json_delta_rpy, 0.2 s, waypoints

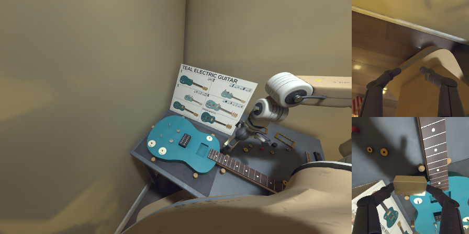R 260 -367 855, 12 5 -99, -35 94 1, 64, tips 0 -41 146, 0 39 147. L 50 330 431, 0 0 -100, 84 -54 0, 40, tips 0 28 146, 0 -28 147. Base. Head -20 49. Camera 94 -28 1343, 62 -23 -75, -34 -94 0

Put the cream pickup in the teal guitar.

{"right": {"position": {"x": 15.4, "y": 53.0, "z": 2.5}, "rotation": {"roll": 0.3, "pitch": -0.6, "yaw": 8.0}, "grip": 0.39, "thumb": {"thumb_x": 0.0, "thumb_y": 18.5, "thumb_z": -2.8}, "index": {"index_x": 0.0, "index_y": -26.9, "index_z": -5.9}}, "left": {"position": {"x": -0.3, "y": -0.1, "z": 0.0}, "thumb": {"thumb_x": 0.0, "thumb_y": -0.1, "thumb_z": 0.0}, "index": {"index_x": 0.0, "index_y": -0.4, "index_z": -0.2}}, "base": {"forward": 0.1, "left": 0.0, "turn_left": 0.0}}
